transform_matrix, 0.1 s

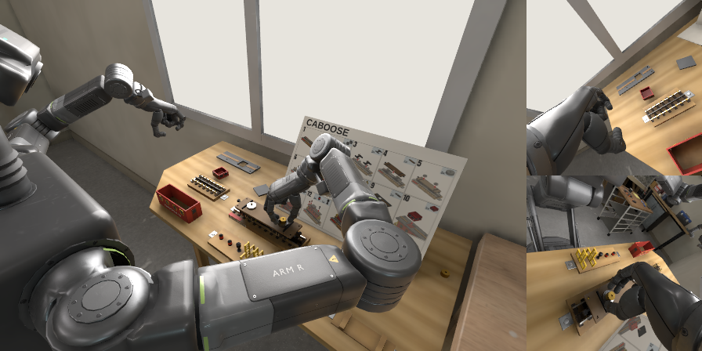R 462 -129 76, 0 0 -100, -57 82 0, 21, tips 15 28 125, 24 65 126, 6 64 125, -10 40 66, -21 39 59. L 450 326 198, 0 0 -100, -100 0 0, 23, tips 17 -20 106, 17 -74 107, 6 -44 74, -10 -40 66, -21 -39 59. Base. Camera 26 -451 586, 62 55 -56, 65 -76 -3
right matrix: -0.820 -0.572 -0.001 0.462 -0.572 0.820 0.003 -0.129 -0.001 0.003 -1.000 0.076; gripper: 0.021; thumb: 0.015 0.028 0.125; index: 0.024 0.065 0.126; middle: 0.006 0.064 0.125; ring: -0.010 0.040 0.066; little: -0.021 0.039 0.059
left matrix: 0.000 -1.000 0.000 0.450 -1.000 0.000 -0.002 0.326 0.002 0.000 -1.000 0.198; gripper: 0.023; thumb: 0.017 -0.020 0.106; index: 0.017 -0.074 0.107; middle: 0.006 -0.044 0.074; ring: -0.010 -0.040 0.066; little: -0.021 -0.039 0.059
base: 0.000 0.000 0.000

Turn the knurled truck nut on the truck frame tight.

right matrix: -0.560 -0.828 0.002 0.462 -0.828 0.560 -0.002 -0.129 0.001 -0.003 -1.000 0.076; gripper: 0.010; thumb: 0.015 0.034 0.125; index: 0.024 0.058 0.126; middle: 0.006 0.059 0.125; little: -0.021 0.040 0.058
left matrix: 0.000 -1.000 0.001 0.450 -1.000 0.000 -0.002 0.327 0.002 -0.001 -1.000 0.197; gripper: 0.024; thumb: 0.016 -0.020 0.107
